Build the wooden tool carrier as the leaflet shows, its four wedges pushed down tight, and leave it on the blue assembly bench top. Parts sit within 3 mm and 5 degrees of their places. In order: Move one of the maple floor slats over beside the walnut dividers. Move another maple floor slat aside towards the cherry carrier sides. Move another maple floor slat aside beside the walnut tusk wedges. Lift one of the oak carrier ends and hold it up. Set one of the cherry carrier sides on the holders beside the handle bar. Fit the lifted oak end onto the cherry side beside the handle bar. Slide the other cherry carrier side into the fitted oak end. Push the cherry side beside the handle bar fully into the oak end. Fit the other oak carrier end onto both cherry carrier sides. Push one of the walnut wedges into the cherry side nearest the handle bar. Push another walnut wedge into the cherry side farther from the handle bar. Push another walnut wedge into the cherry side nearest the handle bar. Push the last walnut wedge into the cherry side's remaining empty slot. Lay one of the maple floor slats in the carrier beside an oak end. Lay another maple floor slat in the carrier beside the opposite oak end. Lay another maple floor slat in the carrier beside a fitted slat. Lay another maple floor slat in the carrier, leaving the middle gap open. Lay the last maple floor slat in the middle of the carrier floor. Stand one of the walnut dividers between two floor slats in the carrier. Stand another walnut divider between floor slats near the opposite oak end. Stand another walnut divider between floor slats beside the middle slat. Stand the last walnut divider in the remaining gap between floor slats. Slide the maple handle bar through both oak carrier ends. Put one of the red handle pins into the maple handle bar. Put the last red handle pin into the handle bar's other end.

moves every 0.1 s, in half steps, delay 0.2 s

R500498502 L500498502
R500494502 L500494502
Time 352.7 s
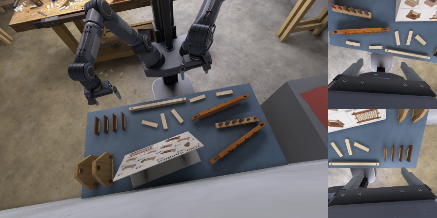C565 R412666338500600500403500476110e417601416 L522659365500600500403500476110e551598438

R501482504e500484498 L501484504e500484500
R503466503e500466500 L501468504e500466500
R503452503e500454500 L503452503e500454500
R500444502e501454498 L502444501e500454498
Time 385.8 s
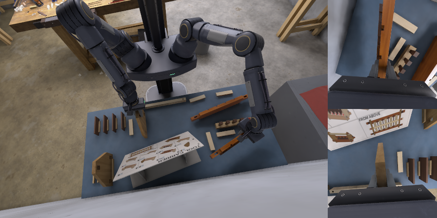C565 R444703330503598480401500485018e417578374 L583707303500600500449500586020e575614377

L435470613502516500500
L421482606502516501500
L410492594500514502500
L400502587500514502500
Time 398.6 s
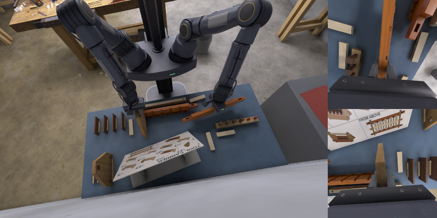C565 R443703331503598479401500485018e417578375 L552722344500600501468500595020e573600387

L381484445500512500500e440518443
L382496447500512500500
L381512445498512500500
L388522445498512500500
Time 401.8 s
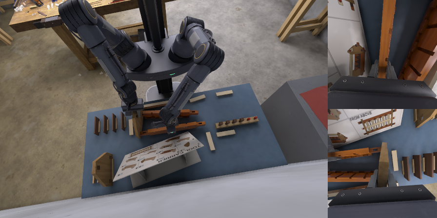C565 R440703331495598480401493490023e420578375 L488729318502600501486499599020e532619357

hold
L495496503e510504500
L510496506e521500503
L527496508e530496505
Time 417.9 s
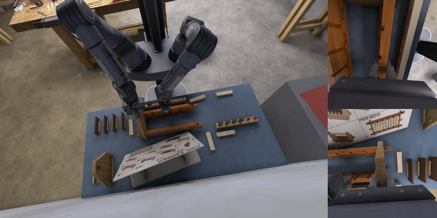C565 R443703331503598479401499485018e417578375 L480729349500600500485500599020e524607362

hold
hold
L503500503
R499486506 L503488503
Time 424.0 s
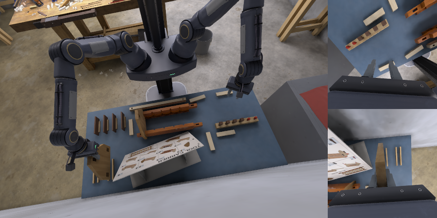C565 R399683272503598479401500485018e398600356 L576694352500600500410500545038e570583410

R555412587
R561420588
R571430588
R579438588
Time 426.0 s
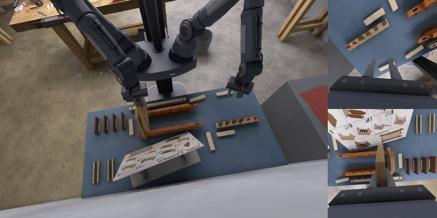C565 R454672331503598479401500485018e408571392 L577694352500600500411500545038e570583410

hold
hold
B500503500
B500512500
B499526500
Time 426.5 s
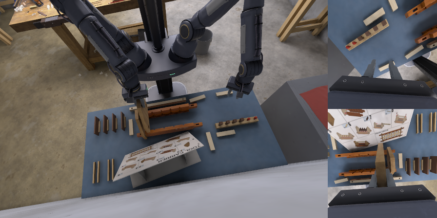C565 R453673331503598479401500485018e408571391 L577694352500600500410500545038e570583410

R505496503 B498540500
B498550500
B498558500
B498564500
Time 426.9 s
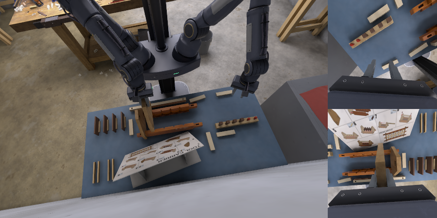C565 R465673333504598479401500485018e422571394 L588694354500600500411500545038e585583413

B498565500
B498564500
B498558500
B498551500
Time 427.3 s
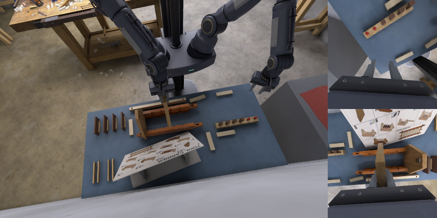C565 R491673338503598479401500485018e448571399 L614694359500600500411500545038e611583417

B498541500
B499528500
B500512500
hold
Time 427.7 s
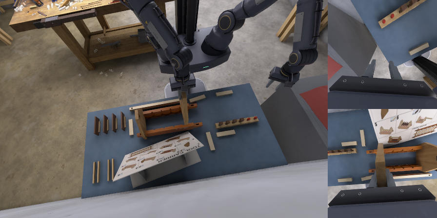C565 R511673342503598479401500485018e466571402 L634694363500600500410500545038e628583421

hold
hold
hold
hold
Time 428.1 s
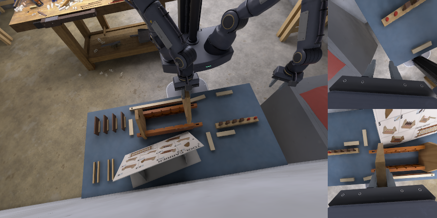C565 R511673342504598479401500485018e466571402 L634694362500600500411500545038e628583421

hold
hold
R517502502 L485506489496510501500
R540508503 L470518472493522504500
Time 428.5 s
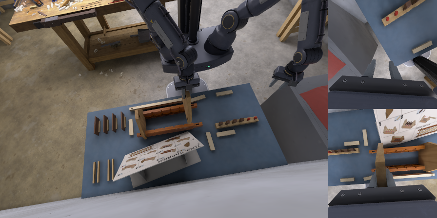C565 R512673342503598479401500485018e466571402 L635694363500600500411500545038e628583421

R569518504 L449532451488538509500
R590528507 L434542434486550512500
R602542512 L424548424485560514500
R600556514 L417550422483562516500
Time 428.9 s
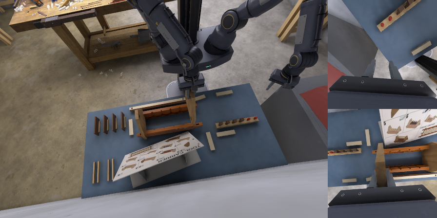C565 R522676342503598479401500485018e475573395 L627699355495600495421499561038e631588414

R577564510 L418548426484562518500
R551568508 L418546428488560519500
R515570502 L428542435490554519500
R487568499 L435536446494546516500
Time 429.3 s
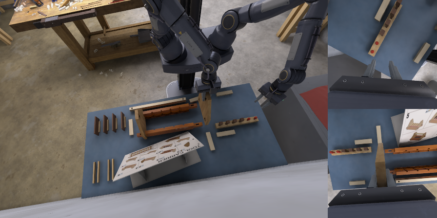C565 R540689344503598479401500485018e492578386 L611710339480597490455500589038e637603401

R475550498 L456524463495532512500
R480528501 L470514479498520507500
R488512503 L486506493
L494500499498502500500
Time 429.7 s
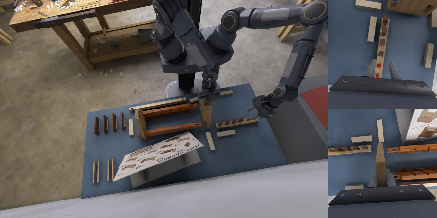C565 R539701343503598479401500485018e497582381 L599717329467594494483500599038e638616393

hold
L500498502500500500500
hold
hold
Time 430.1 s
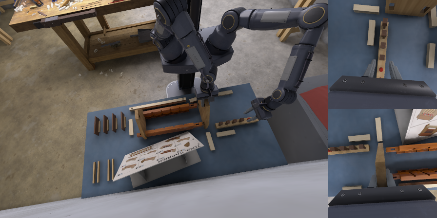C565 R539703343503598479401500485018e497582381 L598717328466594495485500599038e638617392

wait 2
R496496501
hold
L498498500
R498498500
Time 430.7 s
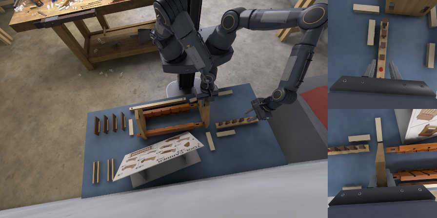C565 R539703343503598479401500485018e497582381 L598717328466594495485500599038e638617392

hold
hold
R490498502
R482498500498502500500
R475498500
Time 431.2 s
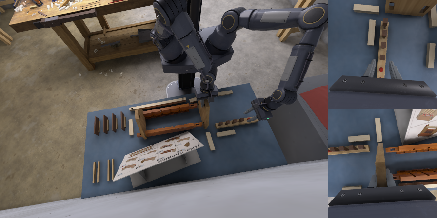C565 R538703343503598479401500485018e497582381 L598717328466594495485500599038e638617392

R471498499
R462498497
R453496493
R451496494499500502500
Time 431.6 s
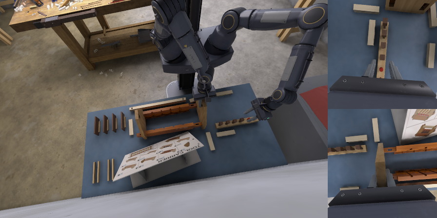C565 R533703343503598479401500485018e494581381 L598717328466594495485500599038e638617392

R453496495
R464496497499500502500
R471496499
R481498498
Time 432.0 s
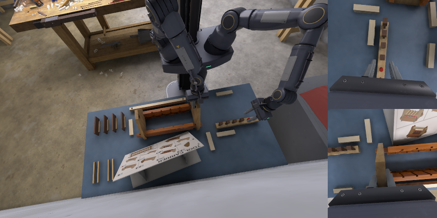C565 R524703341503598478401499485018e489580382 L598717328466594495485500599038e638617392

R487498499500500498500
hold
hold
hold
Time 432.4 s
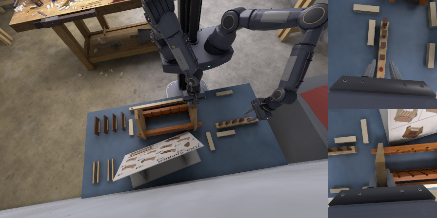C565 R521703341504598479401501485018e486580382 L598717328466594495485500599038e638617392

L494510501
L490524500
L485534499
L485538498
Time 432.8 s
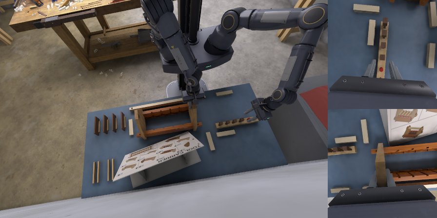C565 R521703341504598479401500485018e486580382 L598719328466594495485500599038e638618391

L485530499
L490520500
L494510501
hold
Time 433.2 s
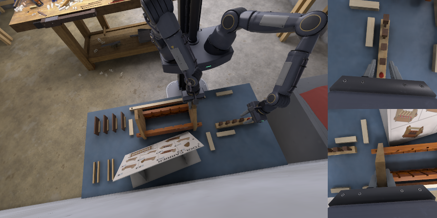C565 R521703341504598479401501485018e486580382 L595726327466594495485500599038e637622388

hold
hold
R496500501499500502520 L499498502500498500462
hold
hold
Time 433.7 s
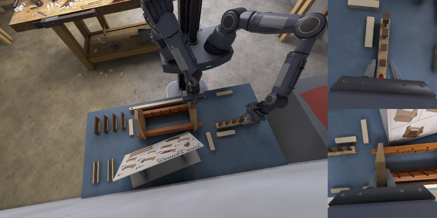C565 R521703341504598479401501485018e486580382 L595727327466594495485500599038e637623388

hold
hold
hold
R499488504 L498486500
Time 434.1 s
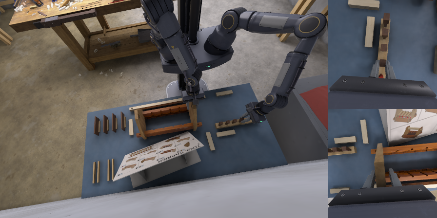C565 R521703340503598478401500485038e486580382 L595727328466594495484500599016e637623388

R498468509 L498468500
R498436517 L497444503
R496406524 L495424505
R490390527502500500500 L488412511
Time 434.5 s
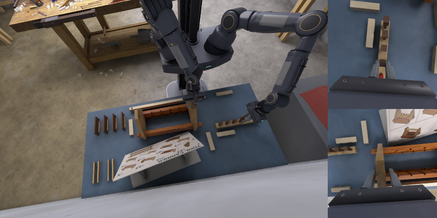C565 R521699341503598478401499485038e485579384 L595723327466594495484500599016e637621389

R484388529 L476412520
R469412526504500501500 L455434534
R449448521506500501500 L428468551499502502500e488464517
R423482507509500502500 L406492562499502504500
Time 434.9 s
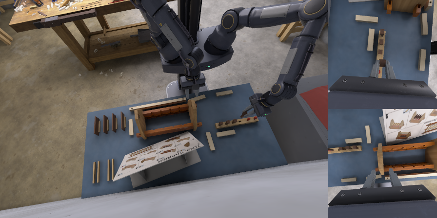C565 R519677347503598479401500485038e472572398 L592706330466594494484500599016e636609394

R398506488511500501500 L394498563499500506500
R379516470513502501500 L385498559499500506500
R376518458513500501500 L383500552499500504500
R375520455513500503500 L380502546499502504500
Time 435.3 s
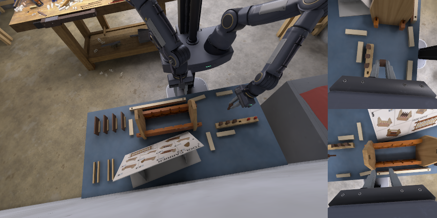C565 R502674347502599485401500485038e463570407 L572704342463593494485500599016e631602396

R377518454511500503500 L378504538499502504500
R376518456509500504500 L377508535
R374516459509500502500 L378510532500500502500
R384514465506500501500 L391516527
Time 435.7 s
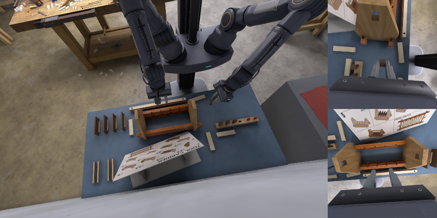C565 R473679336501600495401500486038e458574401 L544705352461592494485500599016e614597388

R401510473504500501500 L418528518
R423506482503500503500 L447536511
R450504488502500501500 L474532504
R474500494 L492522502
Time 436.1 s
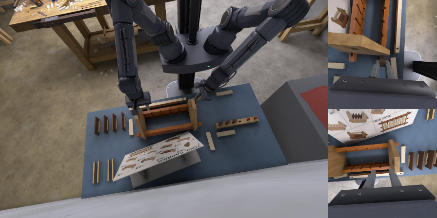C565 R453681330501600499401501486038e454577396 L527709356461592494485500599016e599597382

R492498500 L500510502
hold
R500498502
hold
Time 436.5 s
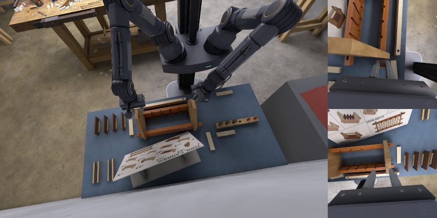C565 R448682329501600500401500486038e452579394 L525714356460592494485500599016e594599379

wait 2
R505498503 L502498501
hold
R505496503 L502498501
hold
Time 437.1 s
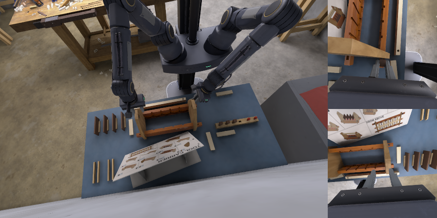C565 R448682329500600500401500486038e453579394 L525714356460592494485500599016e594599379

hold
L500500502
L500502500500500502500
hold
hold
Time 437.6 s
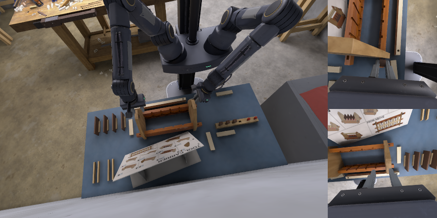C565 R448682329500600500401500486038e453579394 L525714356460592494485500599016e595600379

hold
L501510504
L501522504
L500532502
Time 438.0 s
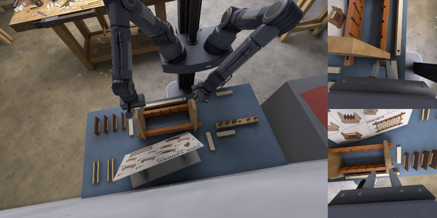C565 R448682329500600500401500486038e453579394 L525714356460591494485500599016e595600379

L500536502
L500536502
L500532502
L500526502
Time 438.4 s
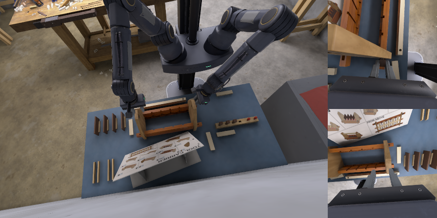C565 R448682329500600500401500486038e453579394 L525722356459591494486500599016e592605375

L500520502
hold
L502500501
hold
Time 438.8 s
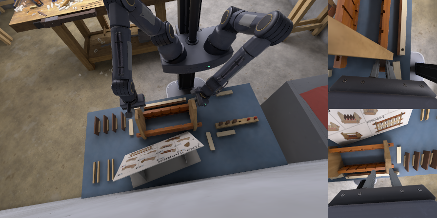C565 R448681329500600500401500486038e453579394 L524725356459591494485500599016e590607373

hold
hold
L502500501500500500522
hold
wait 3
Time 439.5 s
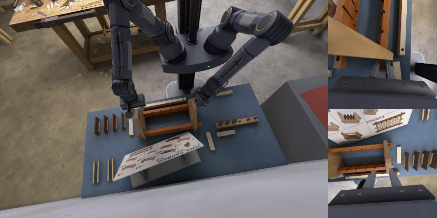C565 R448682329500600500401500486038e453579394 L524725356459591494485499599024e590607373

hold
L505488503
L511472503
L527454502
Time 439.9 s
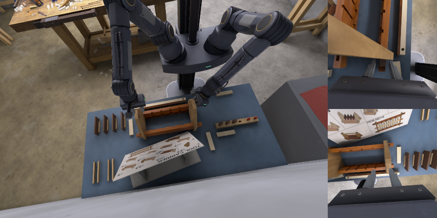C565 R448682329500600500401500486038e453579394 L524726356460591495485499599038e590607374

L543440500500500498500
L565440488
L585452469500500498500
L598472445501500498500
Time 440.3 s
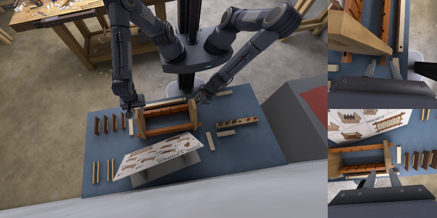C565 R448682329500600500401500486038e453579394 L531716355460592494485500599038e601600380

L597492427501500496500
L589510416
L581522412499500496500
L572528418499500496500
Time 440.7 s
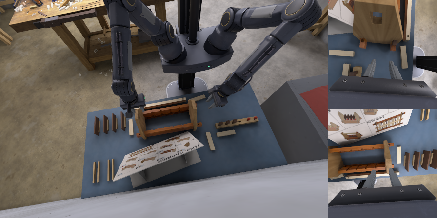C565 R448682329500600500401500486038e453579394 L550711343462593494485500599038e618606383

L560522434501500496500
L548516451501498496500
L533508467
L518504483
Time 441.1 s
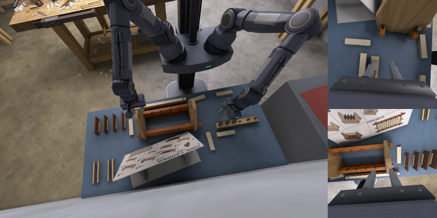C565 R448682329500600500401500486038e453579394 L563716328464593495486500599038e622614381

L509500494498500499500
L502500501
hold
hold
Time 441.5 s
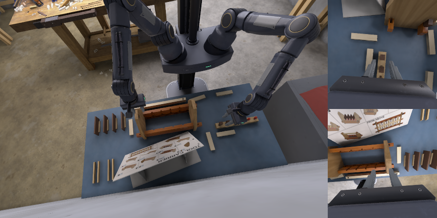C565 R448682329500600500401500486038e453579394 L567717323466594495485500599038e623617380

L500498502
L500500502
L496510501
L492522500
L487532499
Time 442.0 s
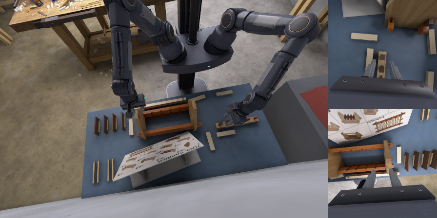C565 R448681329500600500401500486038e453579394 L567718323466594494485500599038e623617379

L488536501
L490530500500498500500
L494520501
L496510501
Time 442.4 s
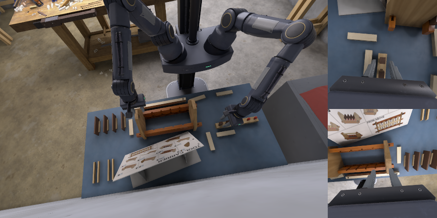C565 R448682329500600500401500486038e453579394 L565724323466594494485500599038e621620377

hold
hold
hold
L500498502500500500462
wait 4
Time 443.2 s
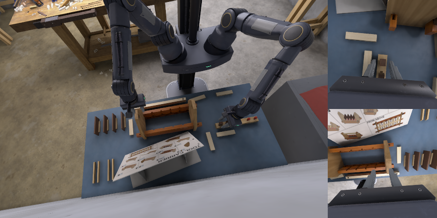C565 R448682329500600500401500486038e453579394 L564726323466594494484500599038e620622376

hold
hold
hold
L500488502
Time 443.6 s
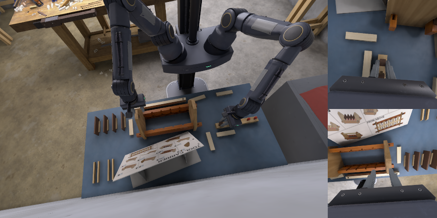C565 R448682329500600500401500486038e453579394 L564726323466594494484500599016e620622376

L500470502
L488456503
L467450506
L438446507500502502500
L411438508499502504500
